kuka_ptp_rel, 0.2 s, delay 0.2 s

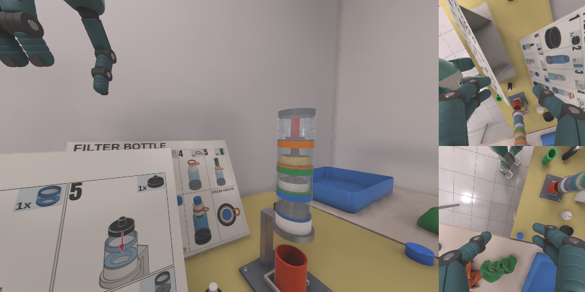R joints 109 115 -66 124 121 -104 2, 302 -383 337, 0 0 -100, 80 60 0, 68, tips 0 -43 145, 12 42 146, -12 42 146. L joints 126 67 -74 109 -60 98 68, 396 137 358, 0 -1 -100, 100 -8 0, 70, tips 0 44 145, 12 -43 147, -12 -43 146. Torso joints 450. Base. Camera 196 -12 280, 99 -13 -7, -13 -99 0

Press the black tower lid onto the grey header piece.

R: PTP_REL {A1 0.00, A2 0.09, A3 -0.01, A4 -0.01, A5 0.00, A6 0.01, A7 -0.09}
R: GRIP(68.6)
L: PTP_REL {A1 -1.97, A2 7.55, A3 -0.37, A4 2.82, A5 -0.51, A6 0.33, A7 3.07}
L: GRIP(69.1)
